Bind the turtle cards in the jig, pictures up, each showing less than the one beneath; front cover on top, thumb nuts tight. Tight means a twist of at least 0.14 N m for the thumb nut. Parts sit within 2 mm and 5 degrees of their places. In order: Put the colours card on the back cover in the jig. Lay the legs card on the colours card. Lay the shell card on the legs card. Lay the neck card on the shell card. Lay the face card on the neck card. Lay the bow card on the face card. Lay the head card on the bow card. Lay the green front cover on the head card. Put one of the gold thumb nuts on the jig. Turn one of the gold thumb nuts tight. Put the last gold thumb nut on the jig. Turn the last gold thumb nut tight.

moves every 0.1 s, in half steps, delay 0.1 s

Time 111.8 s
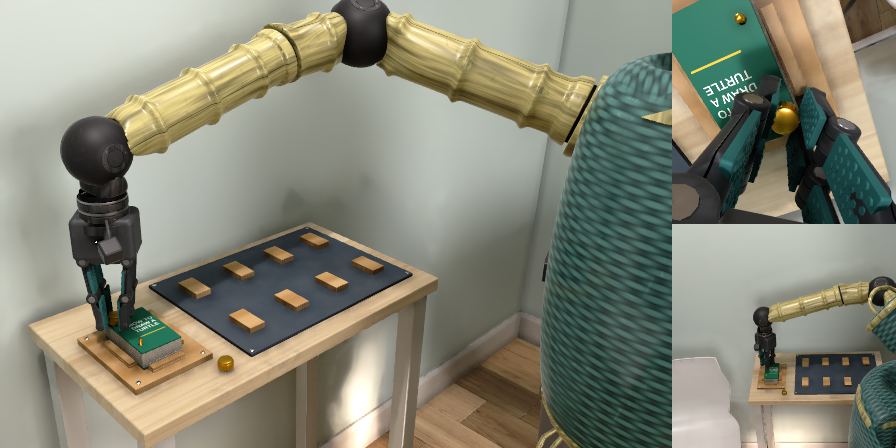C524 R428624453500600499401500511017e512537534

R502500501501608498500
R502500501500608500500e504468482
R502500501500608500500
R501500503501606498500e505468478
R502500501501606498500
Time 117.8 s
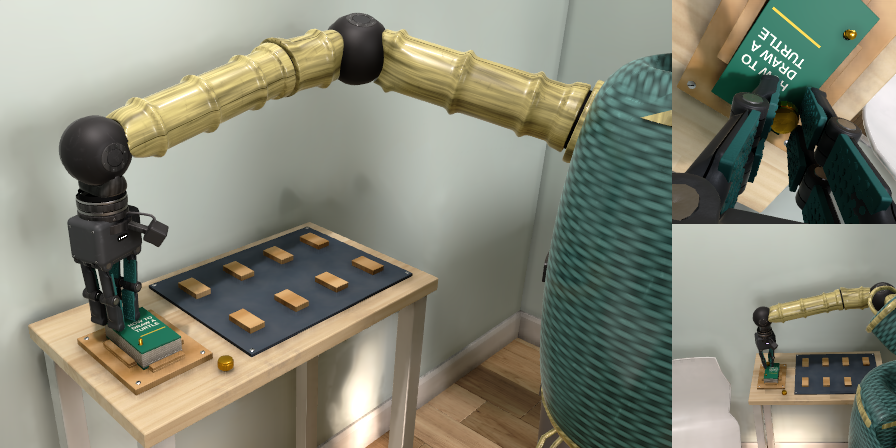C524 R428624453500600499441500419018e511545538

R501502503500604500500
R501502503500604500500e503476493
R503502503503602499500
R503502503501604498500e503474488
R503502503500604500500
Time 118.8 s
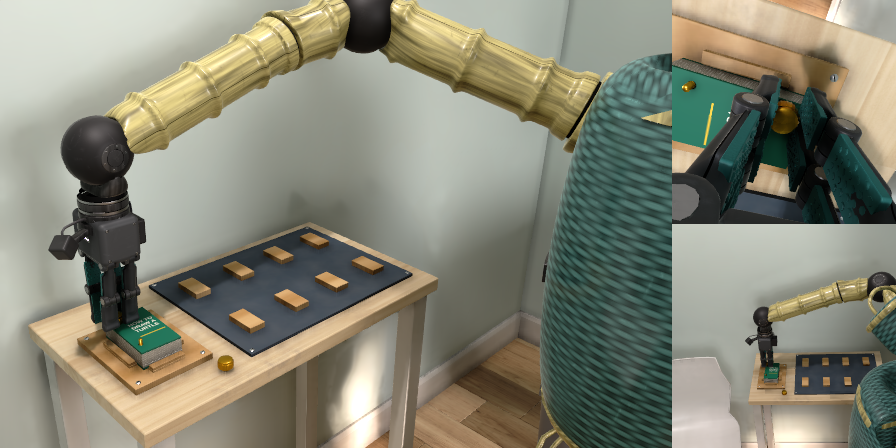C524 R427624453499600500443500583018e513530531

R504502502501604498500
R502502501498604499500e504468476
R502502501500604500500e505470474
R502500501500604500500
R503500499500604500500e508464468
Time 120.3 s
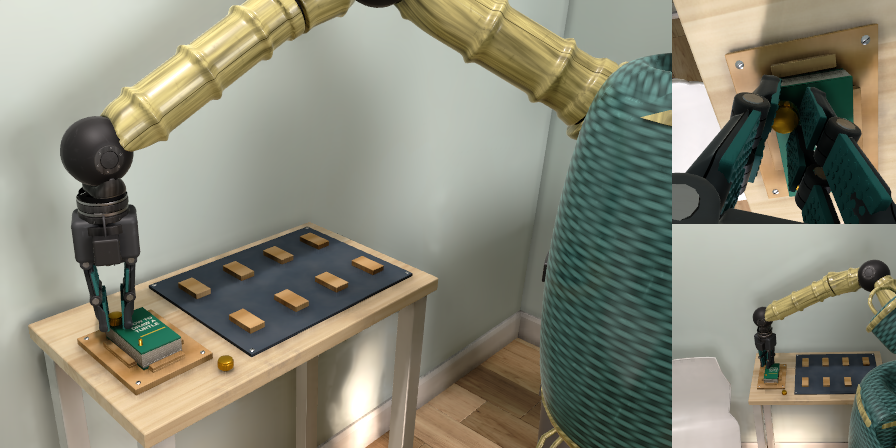C524 R428624453500600500595500530017e516512514

hold
R500498500
R501494498
R501486498e503498503
R508478497500498500500e507492508
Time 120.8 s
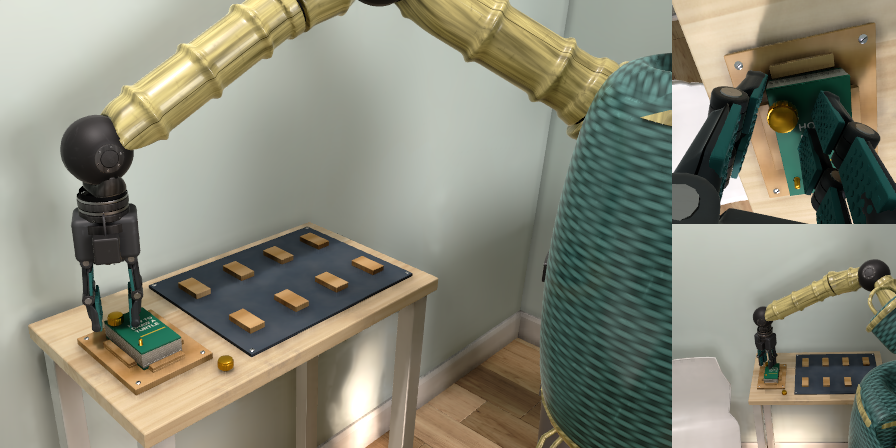C524 R428623453500600500596500529036e517511514

R520476496500492500500e512482508
R538480489500486500500e517472510
R561490482500478500500e521470516
R576498478500472500500e522470519
R584502475501468498500e523472517
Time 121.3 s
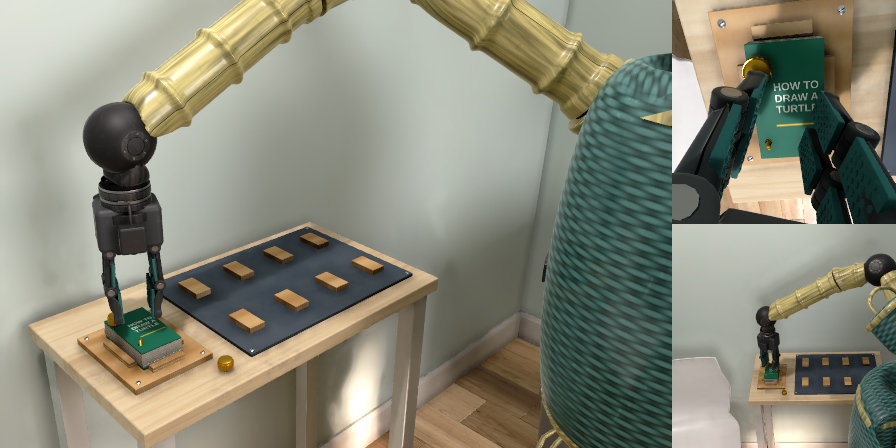C524 R440619449499600500590501544036e522504518

R584504475501466498500e521474516
R586512475501464498500e519480515
R581518476500468500500e515484511
R569522479498474499500e508492506
R553522485499484497500e503496503
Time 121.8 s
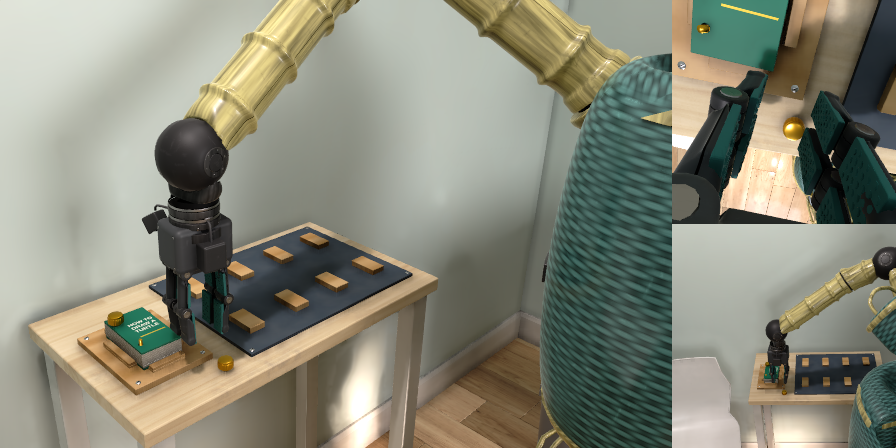C524 R462623443499600500573501568036e527498520

R535518492501492498500
R518510495
R508504497
hold
R500500500
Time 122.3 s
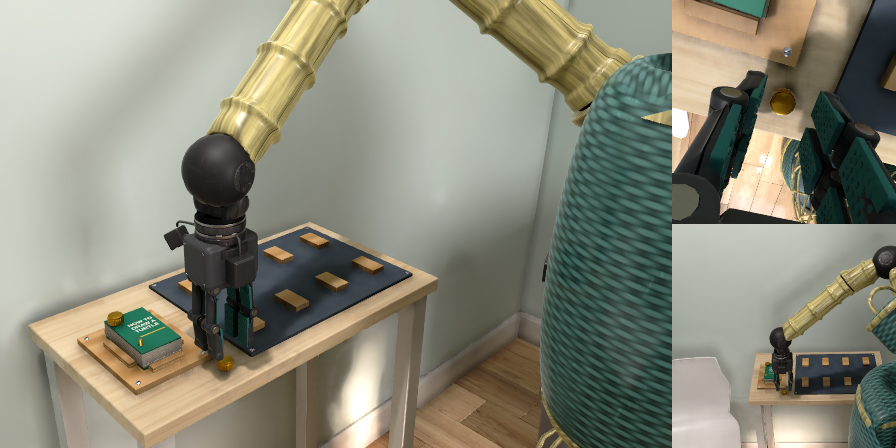C524 R467625442500600500570500571036e527498520

hold
hold
hold
R498500499
R499502497
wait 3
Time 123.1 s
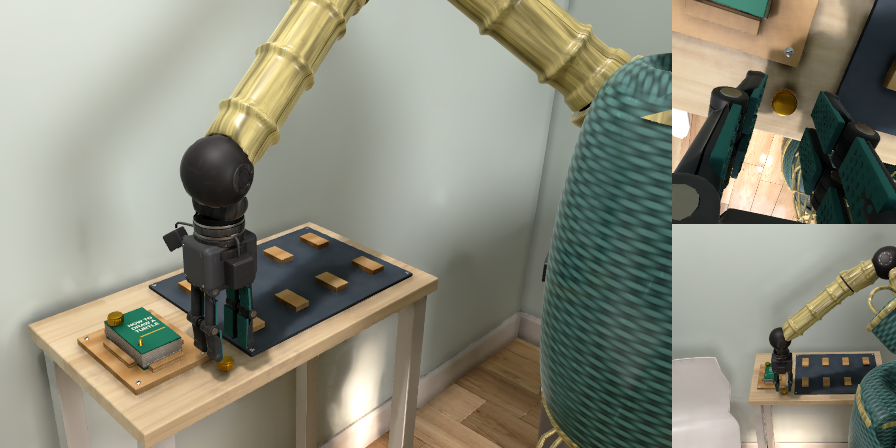C524 R467626441500600500571500571036e527498519

R500508500
R502518501
R503530499e488516497
R501534498
R501528498
R501518498
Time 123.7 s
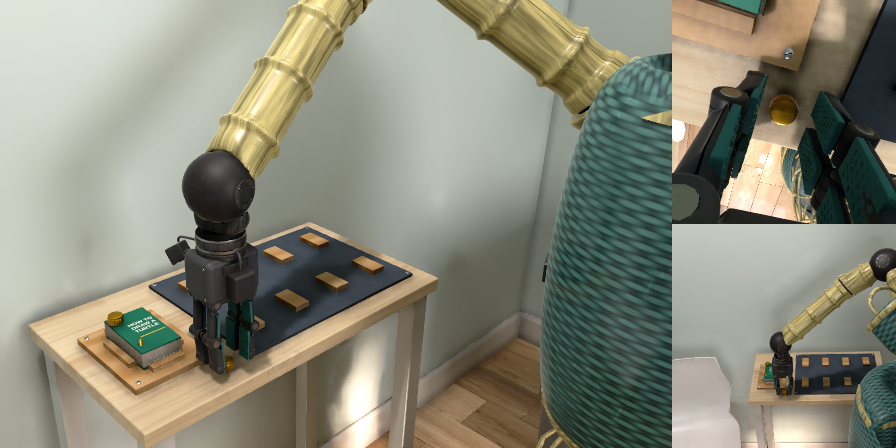C524 R467632441500600500571500571036e524501518

hold
hold
R499500502500500500474
R500500500
hold
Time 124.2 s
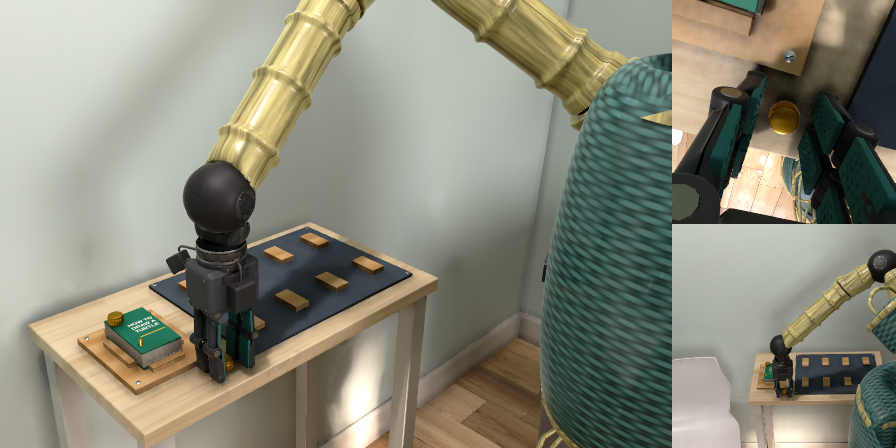C524 R468634441500600500570500571022e524502518

hold
hold
hold
R500490500
R500476500
R500456500e516482514
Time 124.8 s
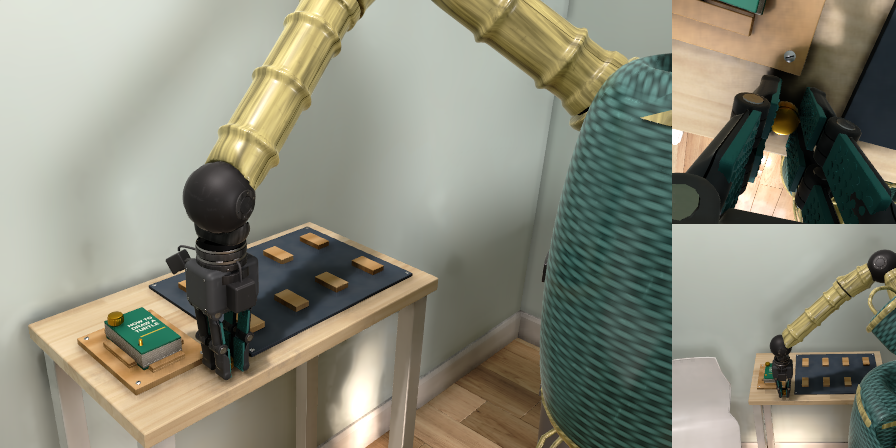C524 R467633441500600500570500571017e525500518

R498440499e520478518
R490442498e517482512
R478456495e507494503
R455476488e488512492
R435492484e473528481
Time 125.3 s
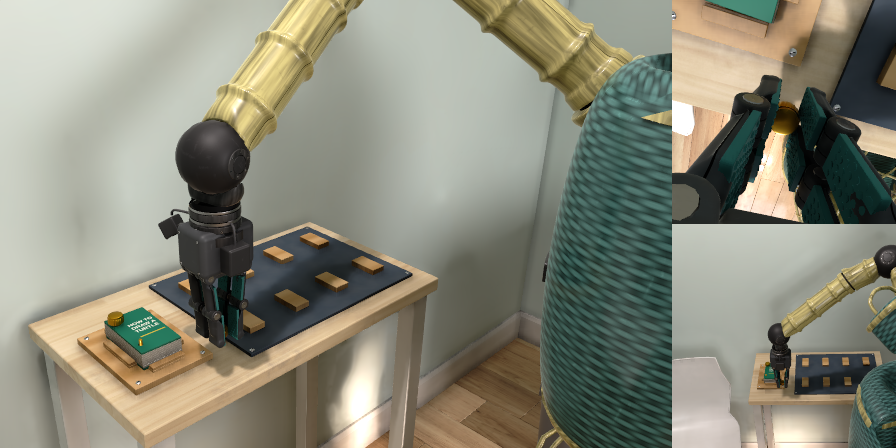C524 R464619440500600500570500571017e527498520

R430502481e468536474
R433504483
R450502488
R470502493
R486500496
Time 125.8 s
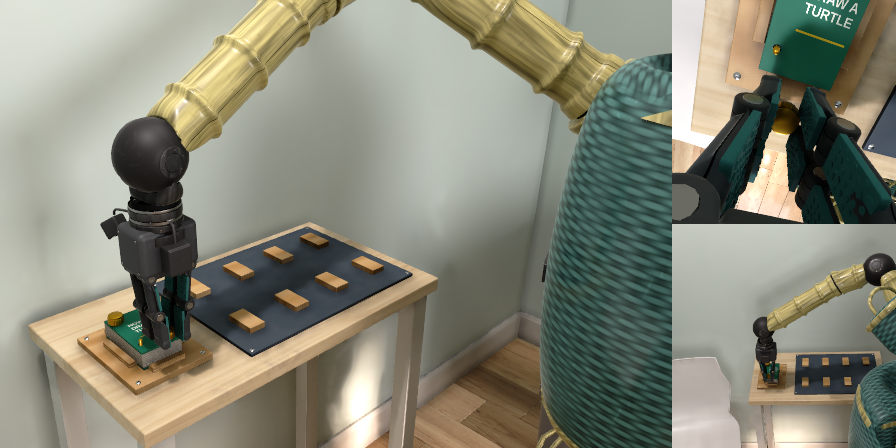C524 R448620436501600500570499571017e520506514

hold
R501500498
hold
R500500500
R491500505
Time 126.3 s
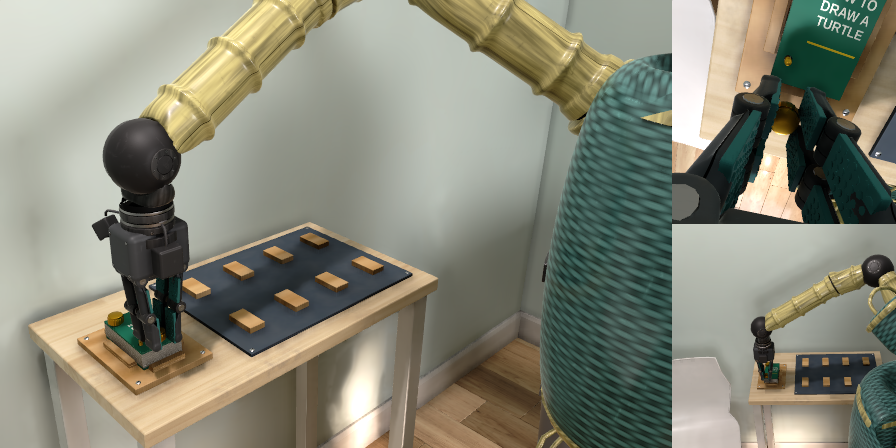C524 R447620436500600500570500571017e520506513

R483500512
R477500516
R475502517e492516512
R476504513
R482506511
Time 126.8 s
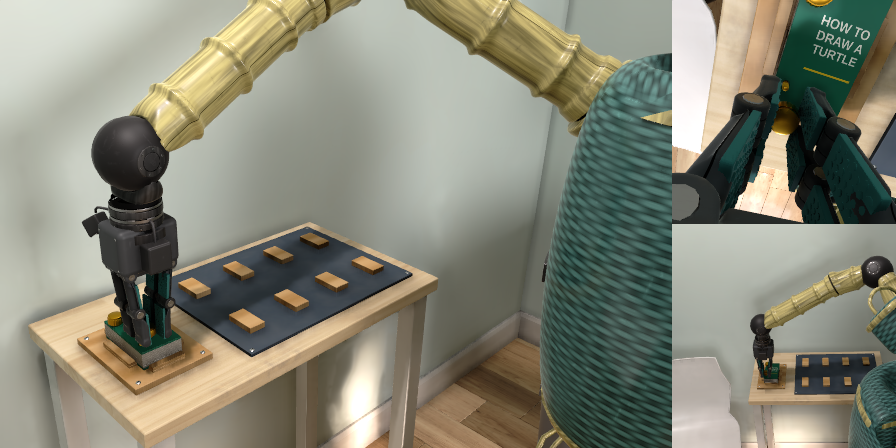C524 R441620439500600500570500571017e518509515

R490506507
R497506503
R500508500
R501510498
R501512498
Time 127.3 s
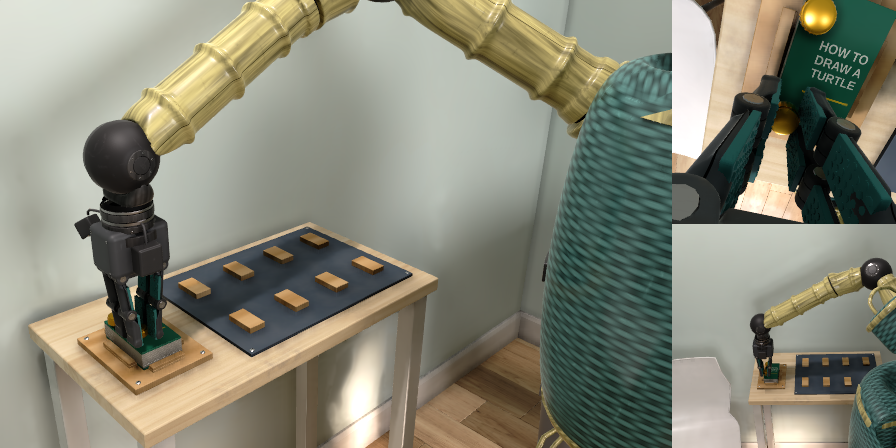C524 R439622440500600500570500571017e517511515

R500510500
R500506500
hold
hold
R500502500500512500500
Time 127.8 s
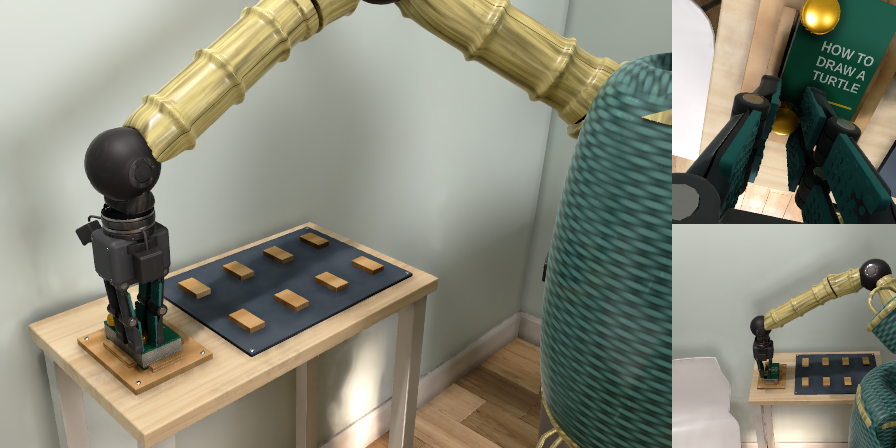C524 R439624440500600500570500571017e517511515

R500502500500524500500
R500502500500532500500e502494490
R500502500500538500500
R500502500498548499500
R500502500500560500500e508480473
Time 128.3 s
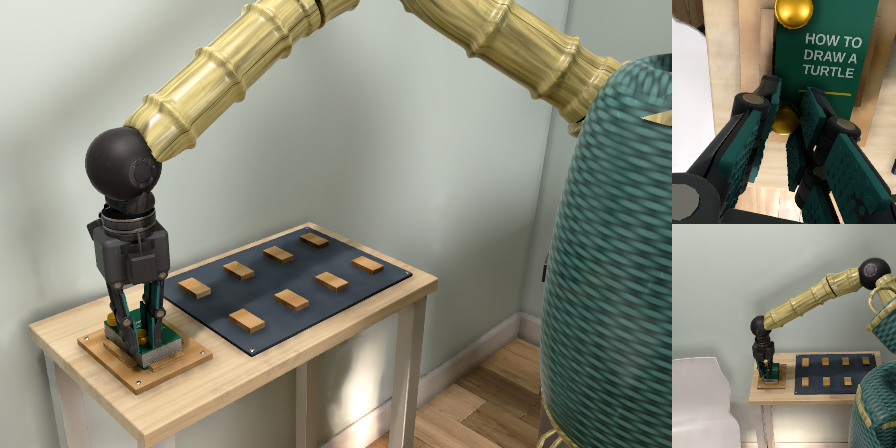C524 R440624440500600500590500545017e518508511

R500500500500564500500
R500500500500564500500
R500500500500564500500e510476463
R500500500500558500515
R500500500500526500500
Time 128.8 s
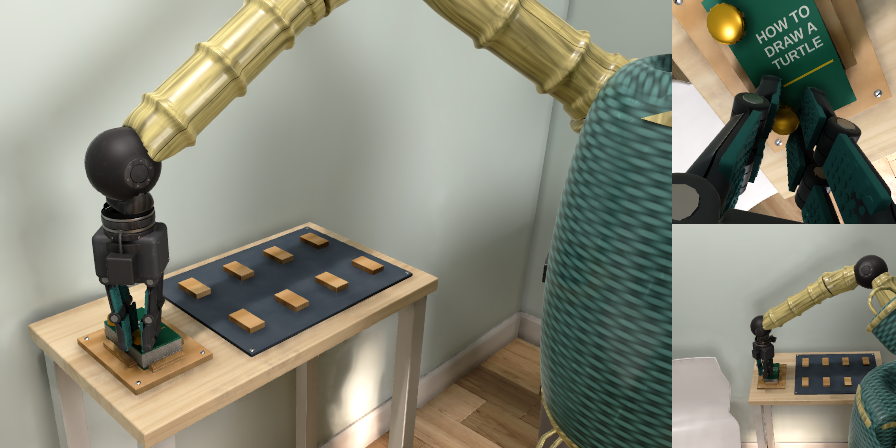C524 R440624440500600500599500487023e521502502

R500500500500492500500
R500498500500472500500e495512522
R500496500500458500500
R500498500500432500500
R501500498500408500500e485534548
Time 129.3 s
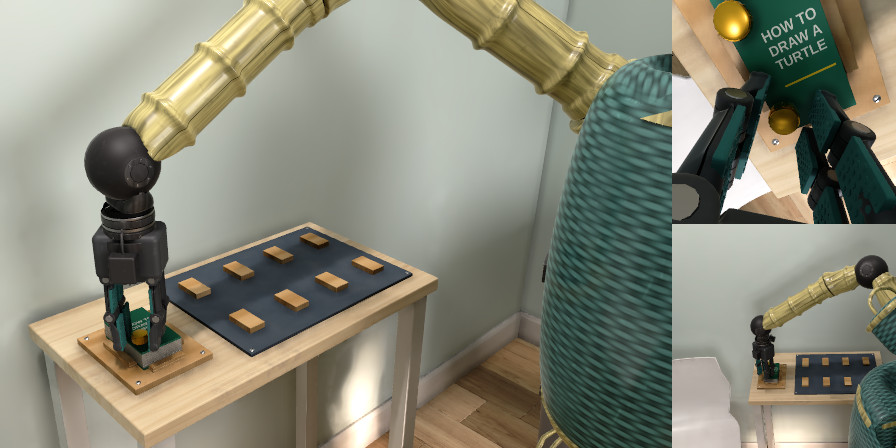C524 R440624440500600500598500519032e520505507

R500502500500396500500
R499500502502394501500e484542550
R500500500502394501500
R502502501500394500500e487544543
R502502501501394498500e488546541
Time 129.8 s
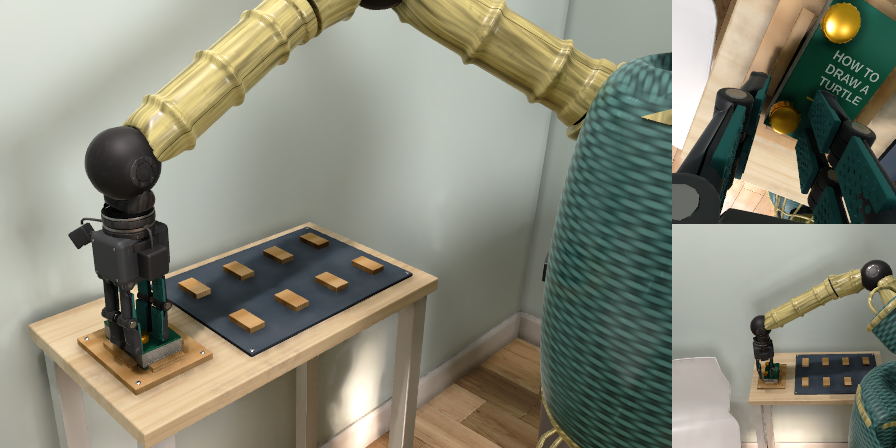C524 R440624440500600500538500592032e516516520

R500500500500394500500
R498500499500394500500e490540531
R501500498502394501500e489542528
R500500500502396501500
R500500500500394500500e492538523
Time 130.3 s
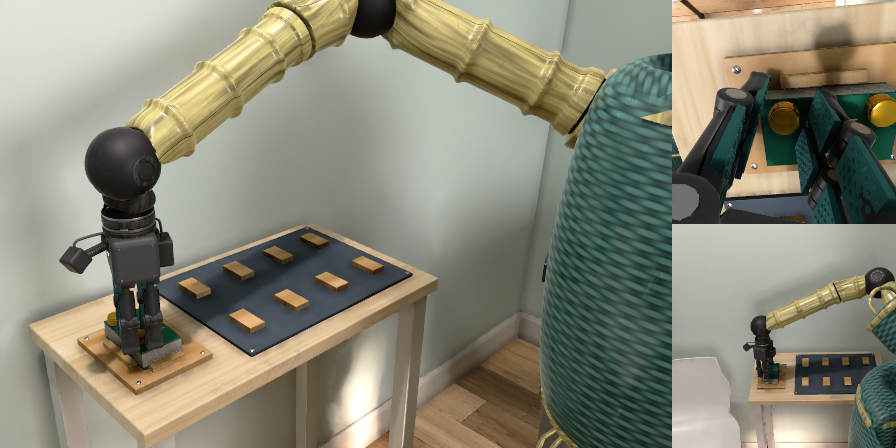C524 R439624441500600500443500582032e513527528

R503502499500394500500e492540523
R502502501500396500500e493538521
R500500500502394501500e493536516
R500500500502394501500
R500500500500392500500e495528511
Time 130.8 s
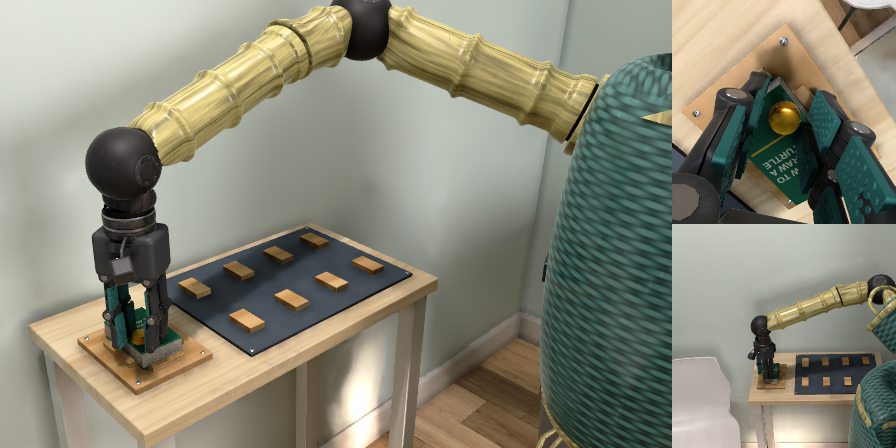C524 R440624441500600500400500496032e511536533

R501500498500392500500e494534513
R500502500500394500500e493534510
R501500498500394500500e496528509
R500500500502396501500e497524507
R500500500502398501500e497524507
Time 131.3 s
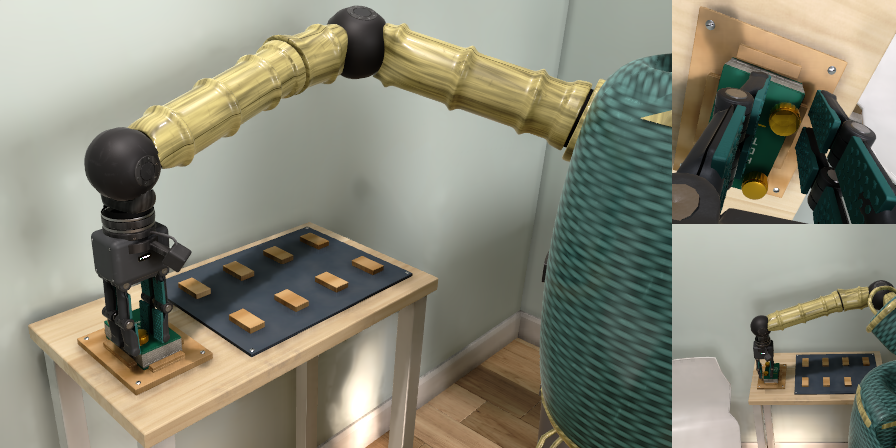C524 R440624440500600500449500414032e510544536

R500500500500398500500
R500500500500400500500e496524505
R500500500500410500500
R502502501500428500477e499516506
hold
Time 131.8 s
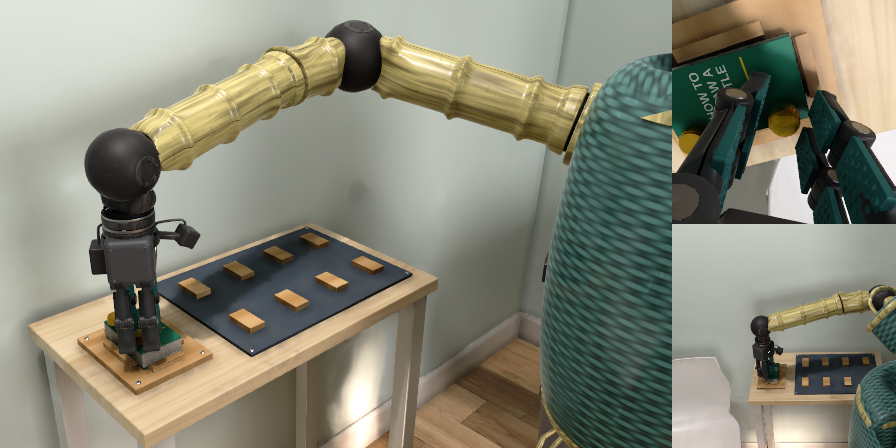C524 R439624441500600500532500405027e510550538

R501500498500502500500
R500502500500526500500
R500504500500538500500e498496495
R500504500501560498500
R500504500500584500500e501486494
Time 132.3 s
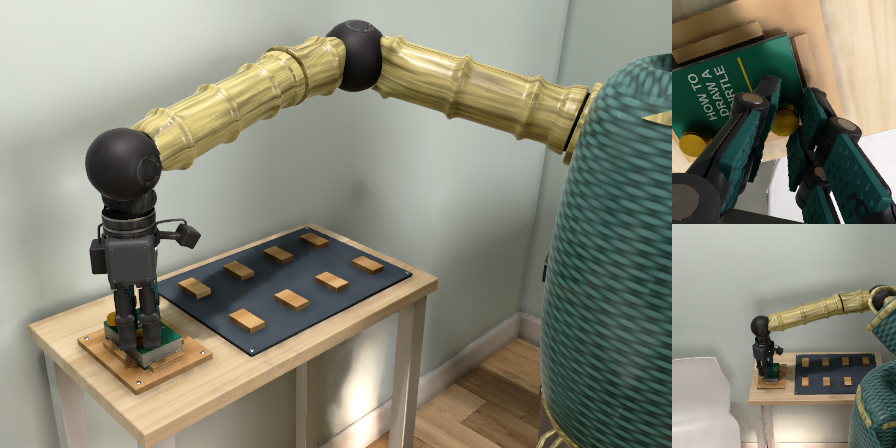C524 R440624440500600500507499400017e510548537

R500504500500598500500e501484494
R500504500500602500500e501484494
R500504500500602500500
R500504500500602500500e503478493
R500504500500604500500
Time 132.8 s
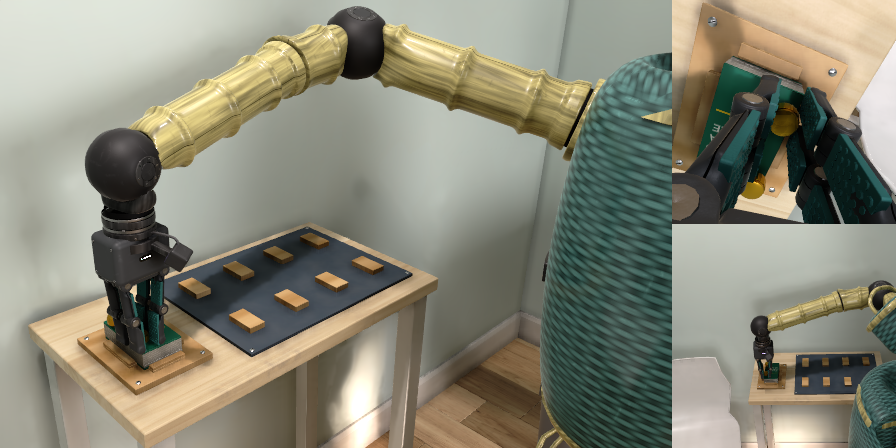C524 R439624440500600500424500436017e510542535

R500504500500606500500e503474488
R500504500500606500500
R500502500500606500500e505472489
R502502501500606500500
R500502500500608500500e507468485
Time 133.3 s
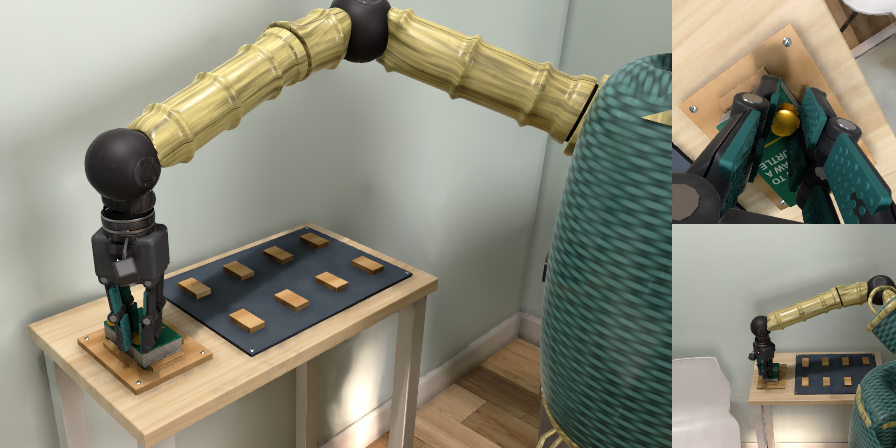C524 R439624440500600500404500530017e512534532

R500502500500606500500
R500502500498606499500e506466481
R501502498500606500500e507466479
R501502498500606500500
R501502498500606500500e508462473
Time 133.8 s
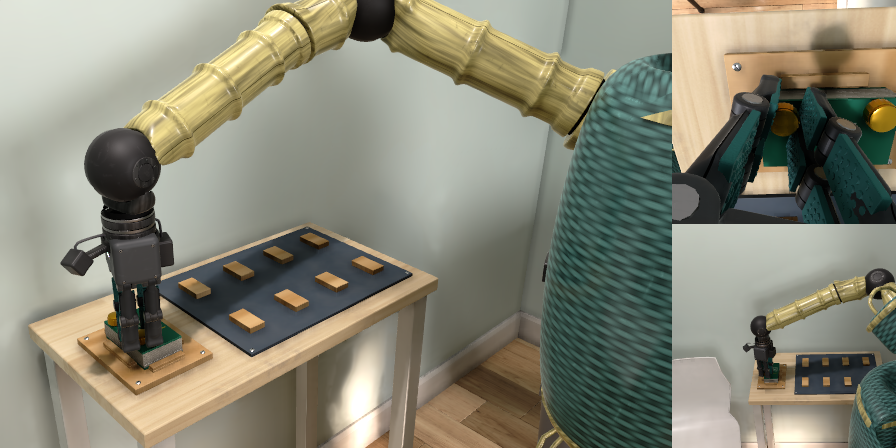C524 R439624441500600500474500597017e514524526

R501502498500606500500
R501502498500606500500e510460467
R499500497500606500500e511462466
R499500497500606500500e513460462
R501500498500606500500e513458457
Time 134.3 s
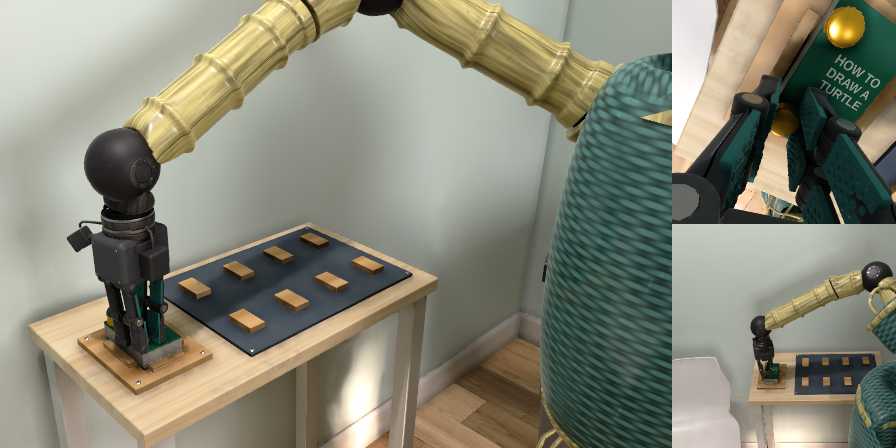C524 R440624440500600500567500574017e516514517

R501500498499606502500
R501500498500606500500e514460449
R499500497500596500500
R499500497500580500500e513472457
R499500497500556500500
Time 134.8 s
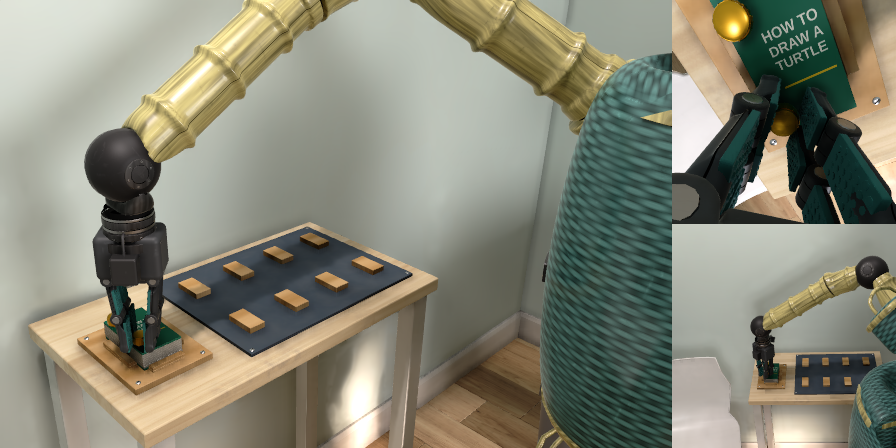C524 R440624440500600500600500491017e520504504

R499500497502524501500
hold
R498500499499500502500
hold
hold
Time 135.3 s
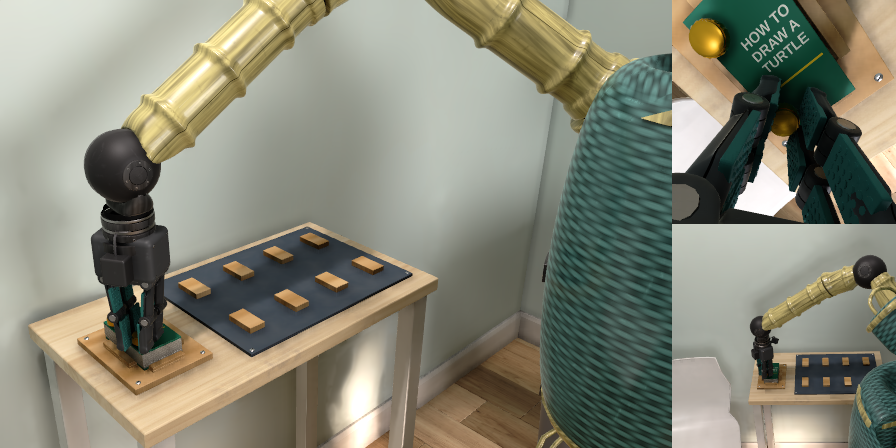C524 R440624440500600500598500480017e521502502

R500500500500488500515
R500500500500476500500e495510520
R500496500499466502500
R499494502499458502500
R500496500500434500500e490524537
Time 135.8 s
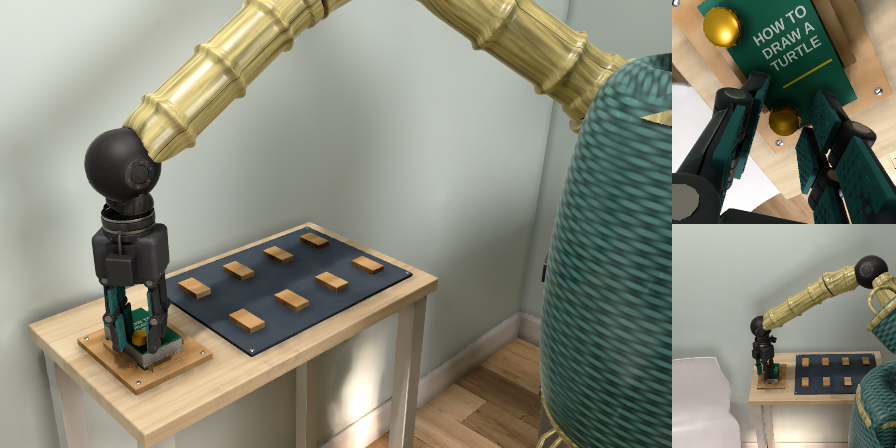C524 R440624440500600500600500504032e520504506

R500500500502408501500
R499502502500396500500e484542550
R501500498500394500500e484548550
R500500500500396500500
R500500500502396501500e487542538
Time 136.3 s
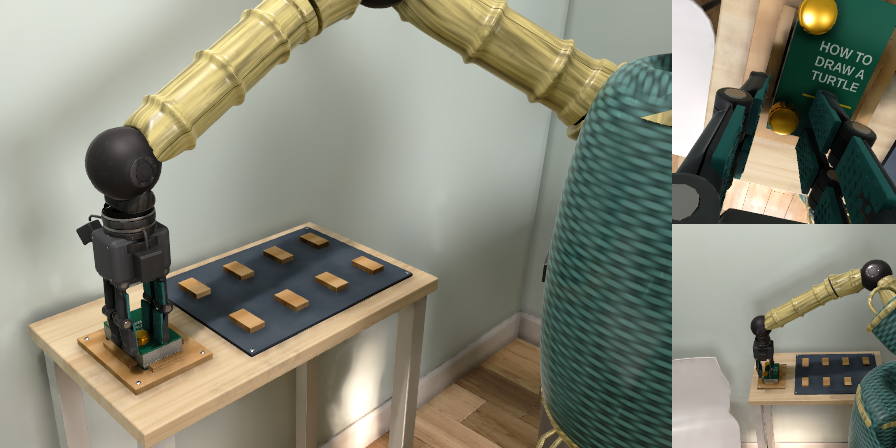C524 R440624440500600500556500583032e516515519

R500500500502394501500
R500502500501396498500e488544532
R500500500501396498500
R500500500500394500500e491542529
R500500500500394500500
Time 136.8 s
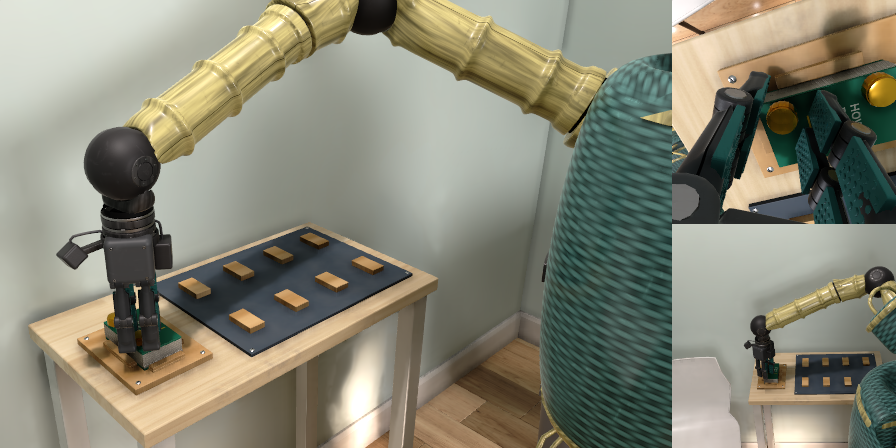C524 R439624440500600500460500592032e513526527

R500502500500394500500e492538523
R501500498502394501500e493538521
R503502499502394501500
R500500500500394500500e494534517
R500500500500394500500
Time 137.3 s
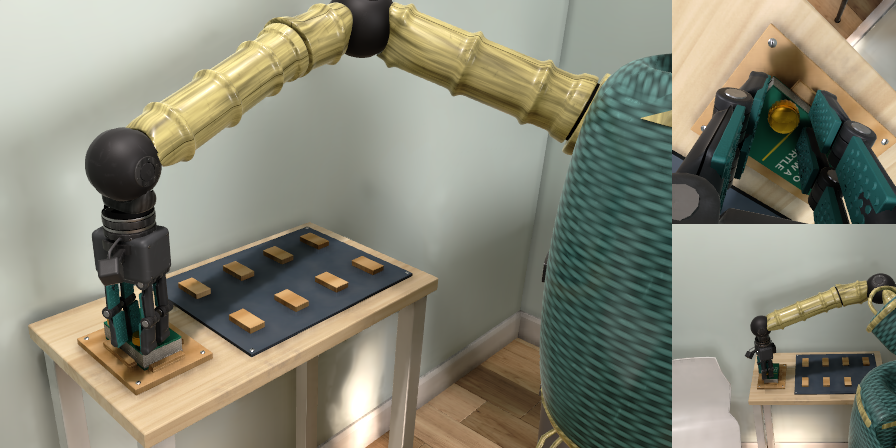C524 R440624440500600500401500516032e511536533

R500502500500394500500e496530514
R501500498500396500500e494536513
R500500500500396500500
R500500500500396500500e495526506
R500500500502396501500e497526507
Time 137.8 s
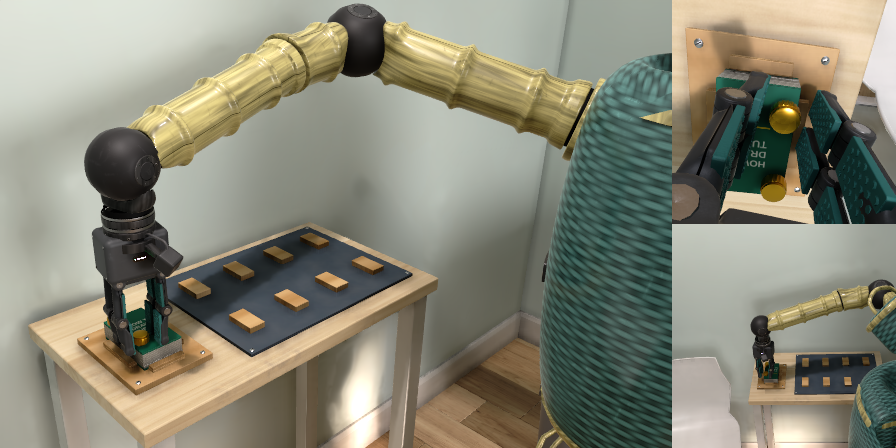C524 R439624441500600500426500433032e510542535

R500502500502398501500
R500500500500398500500e499520508
R501498498500400500500e497526507
R502502501500412500500
R500502500500428500476e498516504
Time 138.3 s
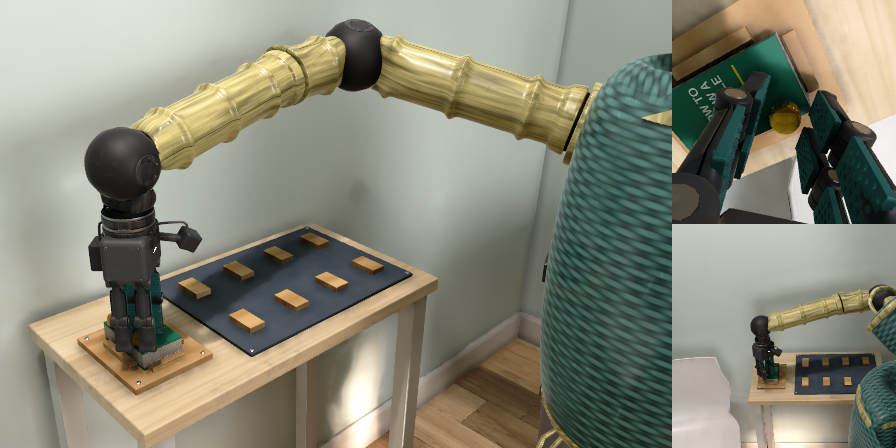C524 R440624441500600500518500402032e510549537

hold
R500500500500502500500
R500502500500526500500
R500504500500538500500e499496497
R500504500500560500500
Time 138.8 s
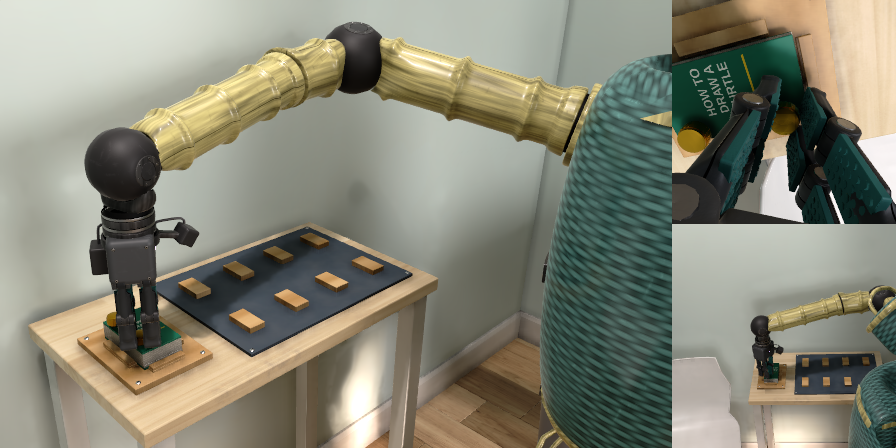C524 R439624440500600500518500402017e509550537

R500504500500586500500e501484494
R500504500500598500500e501486494
R500504500500600500500
R500504500500604500500e501478492
R500504500500604500500
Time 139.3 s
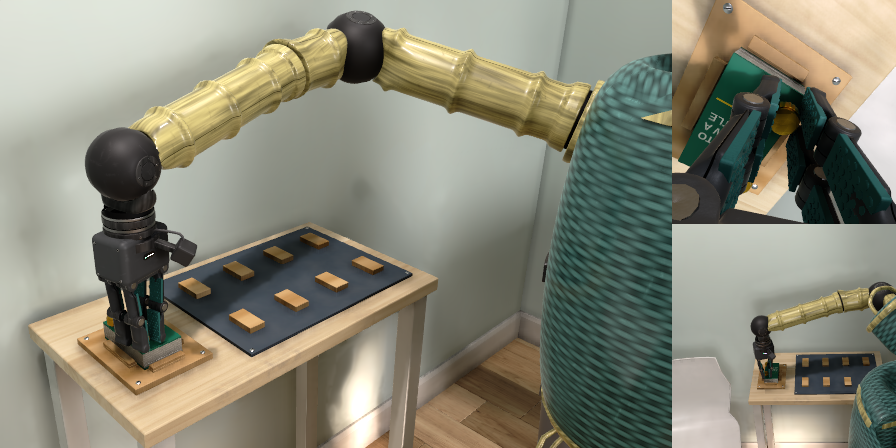C524 R439624440500600500436500423017e510544536

R500504500500602500500e502478490
R500504500500604500500
R500504500500606500500e503476488
R500504500500608500500
R500504500500606500500e504472486
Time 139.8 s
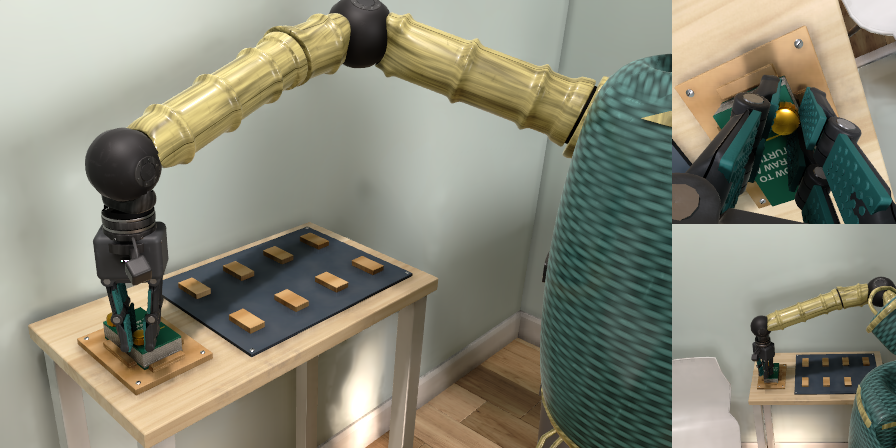C524 R439624440500600500401500511017e511536533

R500502500500606500500
R500502500500608500500e506468483
R500502500500606500500
R500502500500606500500e505466478
R501502498500608500500
